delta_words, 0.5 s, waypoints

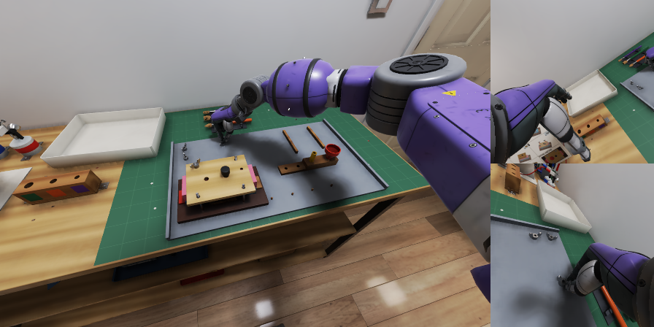R -76 396 477, -5 100 3, -87 -5 49, 0, tips 15 38 124, 17 52 126, 6 43 72, -10 40 64. L -433 97 202, 0 100 0, 24 0 -97, 96, tips 15 12 123, 21 -106 124, 4 -106 125, -13 -107 122. Base. Head -14 48. Camera 425, 0 74 67, 100 0 0

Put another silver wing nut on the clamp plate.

R up 44 near 3 ccw 1 open 1t502513496i502488495m500500495r500500495
